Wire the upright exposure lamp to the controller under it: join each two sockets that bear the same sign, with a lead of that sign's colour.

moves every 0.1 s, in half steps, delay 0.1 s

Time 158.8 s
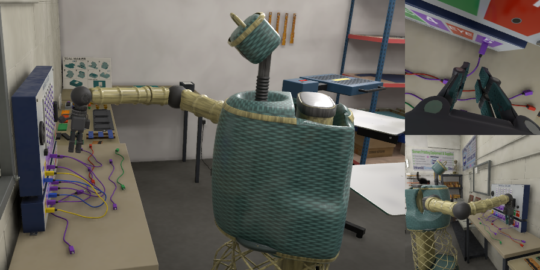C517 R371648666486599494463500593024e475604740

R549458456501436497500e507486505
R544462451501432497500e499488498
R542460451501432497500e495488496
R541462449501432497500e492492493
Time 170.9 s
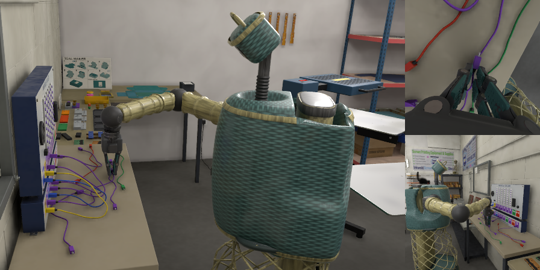C517 R419662638497600506595501531011e476607741

R559440448500480500500e486472487
R517420443500464504500e469456471
R485416442499452507500e462458463
R465408439498444508500e458460459
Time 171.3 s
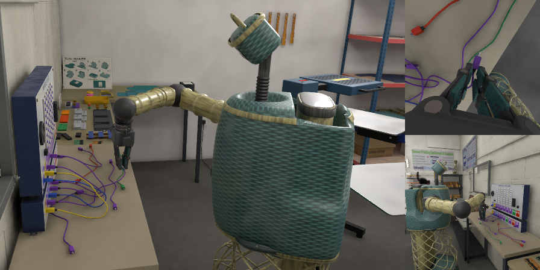C517 R424646627492600505585504553011e471599736

R460416437498440508500e459464456
R456418435496438509500e461466457
R455424436494438510500e464474458
R453444437493436508500e466490461
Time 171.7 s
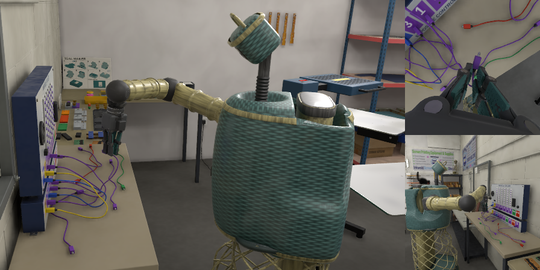C517 R416631615487599498557509581011e465593729

R451470438493436508500e465510464
R447490438490436507500e466524466
R444500437490436507500e465530464
R442508438489436506500e466532461
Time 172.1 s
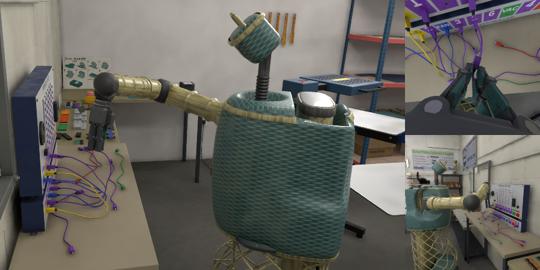C517 R404625600486598484507517598011e455595718

R440516443489442506500e467534459
R441526457493460504500e471532463
R446530470495478503500e478526471
R460526485e484522479
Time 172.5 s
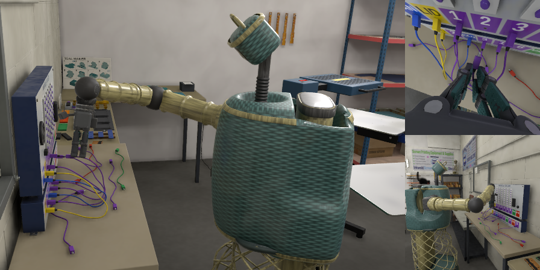C517 R393629591490596475477522595011e449600711

R477518494
R489512497
R495504498
R497500499
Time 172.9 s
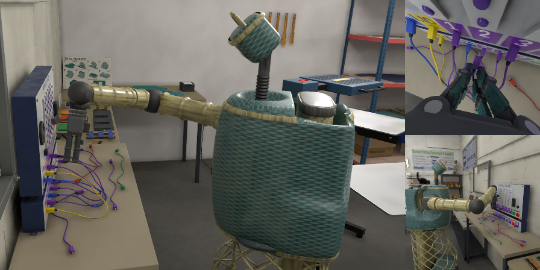C517 R388632589490596474475523594011e447603708

hold
hold
hold
R490500498500498500500
R478500498500496500500
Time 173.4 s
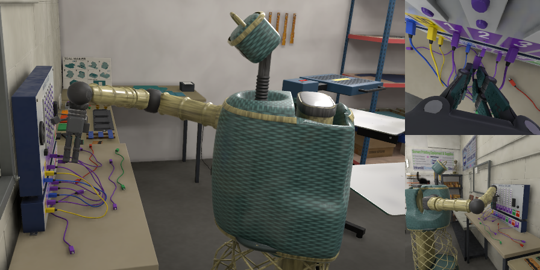C517 R387632589490596474475523594011e447603708

R475500495
R479500495
R486498496
R489498497
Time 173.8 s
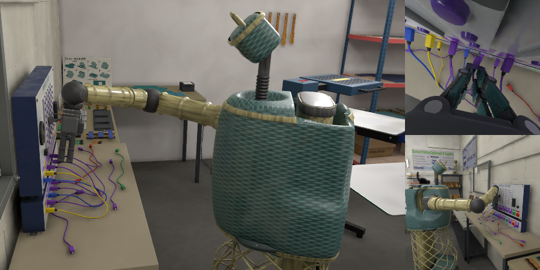C517 R383632588491596474474523594011e445602706

R489498497e497504495
R491498496e497504495
R489496497499500503500e497500495
R486494496e498496496
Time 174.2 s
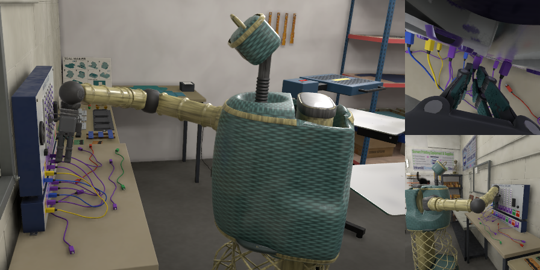C517 R381632588491596474474523594011e445603705

R486494494e498498496
R483494493498502505500e498498496
Re500500500
hold
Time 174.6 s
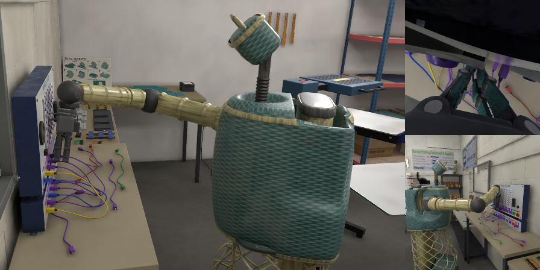C517 R380631587491596475474522594011e444602703

hold
R497498499
R504500500
R505500502
hold
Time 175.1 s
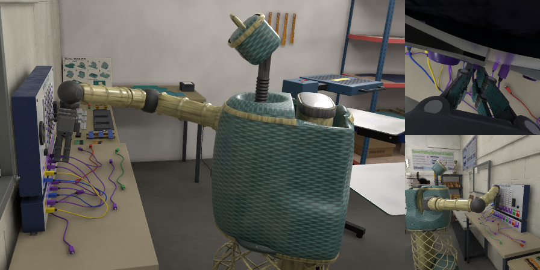C517 R380631587490596474474522594011e444602704

R504498503
hold
R502498499
hold
hold
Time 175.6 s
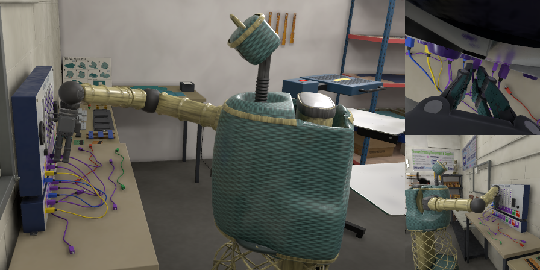C517 R380632587489596474474523594011e445602705

hold
R500500500
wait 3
R500500500500500500512
hold
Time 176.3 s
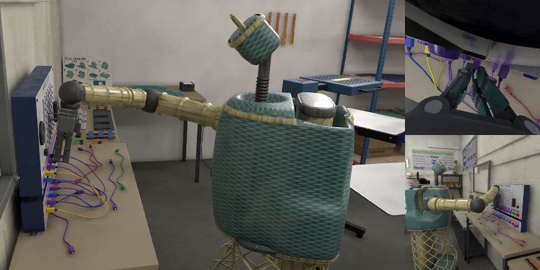C517 R380632587489596474474523594011e445602705

hold
hold
R502498499
hold
hold
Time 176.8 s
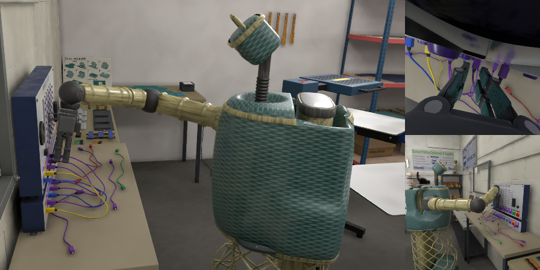C517 R380631588489596474474523594024e445602705

R502498499
R513492502
R525482509
R544468524503492501500e519484528
R551462541504482500500e524488537
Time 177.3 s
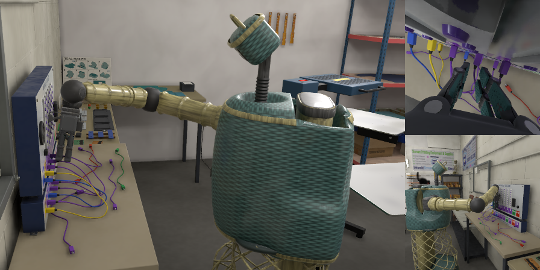C517 R384629589489596474473522594024e447600708

R532474569510460502500e530492543
R504490593514442501500e528498540
R489504603517432502500e527508538
R486502605516430505500e530500539
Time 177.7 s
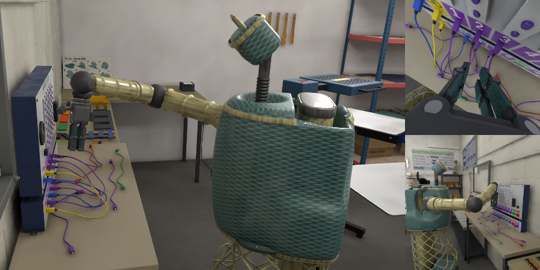C517 R389624602494597478449516585024e452599715

R486506602516430509500e533500541
R486512598515434510500e532508539
R487546577511448508500e528528535
R490584553507464505500e526540532
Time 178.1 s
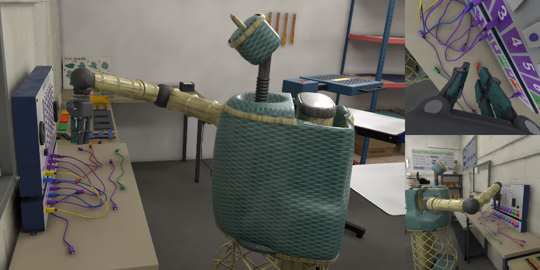C517 R386626626497599488411503546024e460602725

R494612528505480504500e518550522
R498616510
R500602500e509552509
R502584499e507548505
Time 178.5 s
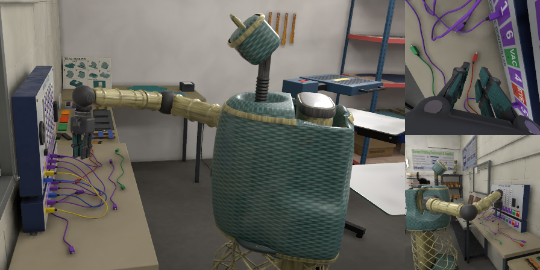C517 R385649631496599489406500535024e463613729

R502558499
R500534500
R500516500
R499508498
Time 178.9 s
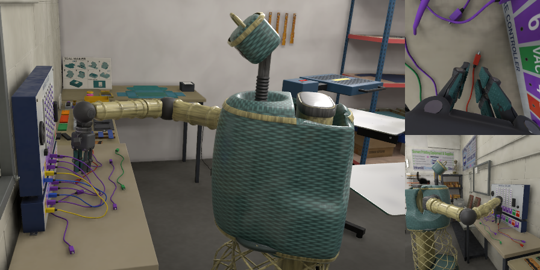C517 R385661631496599490406500535024e464617729

hold
hold
hold
R499506498
R499516498500502500500
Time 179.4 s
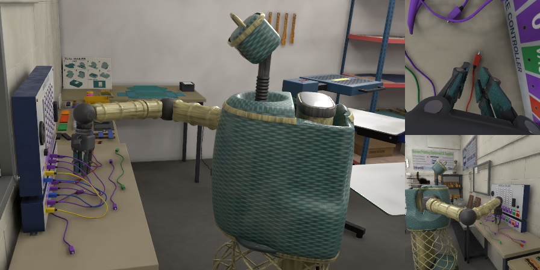C517 R385661631496599490406500535024e464617729

R499524498500504500500
R499526498e499514498
R499522498e498518496
R499514498
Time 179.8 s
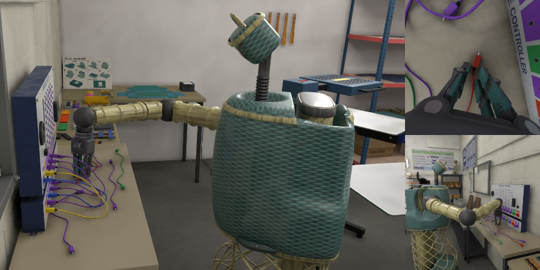C517 R385667631496599490407500537024e464620729

hold
hold
hold
hold
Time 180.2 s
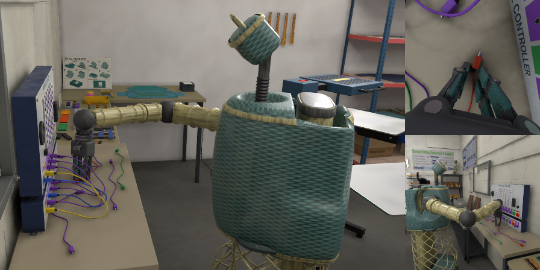C517 R385668631496599490407500537024e464621729

R500500500500500500490
R500500500500500500476
hold
hold
hold
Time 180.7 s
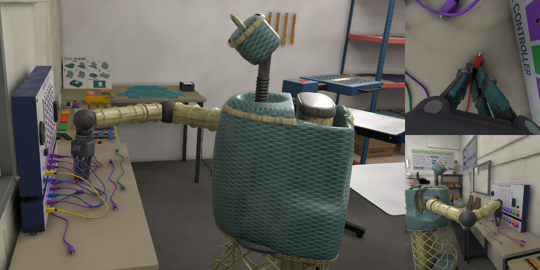C517 R385668631496599490407500537012e464621729

hold
R502488499
R502472499
R500446500e497478499
R499424498e494466497
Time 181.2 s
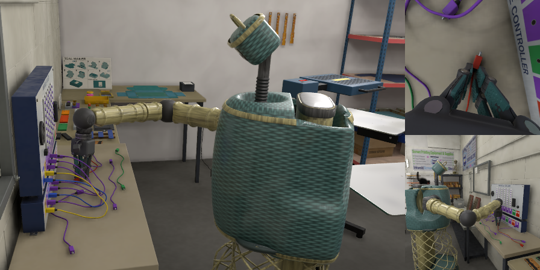C517 R385665631496599490407500537011e464619729

R499406498e494458497
R501394497e489450492
R501390497
R499398503500504500500e494452492
